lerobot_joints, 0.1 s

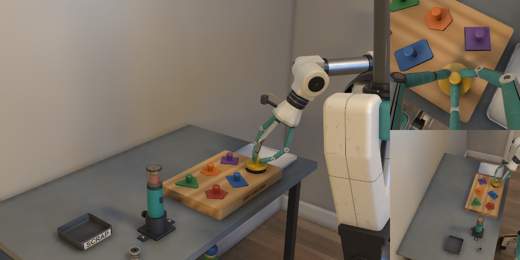R joints 92 94 -88 138 -103 60 -39, 422 -257 852, 43 22 -87, 0 -97 -24, 15, tips 0 -14 199, 12 7 199, -13 7 198. Torso joints 251. Base. Camera -184 850 1425, 57 -74 -36, -80 -61 0
{"j1.pos": 92.1, "j2.pos": 93.6, "j3.pos": -88.4, "j4.pos": 138.3, "j5.pos": -102.6, "j6.pos": 60.0, "j7.pos": -39.2, "grip.pos": 9, "thumb_x.pos": 0.0, "thumb_y.pos": -13.9, "thumb_z.pos": 198.6, "index_x.pos": 12.2, "index_y.pos": 6.9, "index_z.pos": 198.9, "middle_x.pos": -12.6, "middle_y.pos": 7.1, "middle_z.pos": 198.2, "t1.pos": 251.4, "forward.pos": 0.0, "left.pos": 0.0, "turn_left.pos": 0.0}

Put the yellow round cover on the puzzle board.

{"j1.pos": 91.6, "j2.pos": 92.9, "j3.pos": -88.7, "j4.pos": 138.0, "j5.pos": -103.6, "j6.pos": 59.6, "j7.pos": -38.4, "grip.pos": 0, "thumb_x.pos": 0.0, "thumb_y.pos": -5.5, "thumb_z.pos": 196.3, "index_x.pos": -0.5, "index_y.pos": -0.6, "index_z.pos": 193.9, "middle_x.pos": -1.2, "middle_y.pos": 0.5, "middle_z.pos": 193.4, "t1.pos": 251.4, "forward.pos": 0.1, "left.pos": 0.0, "turn_left.pos": 0.0}
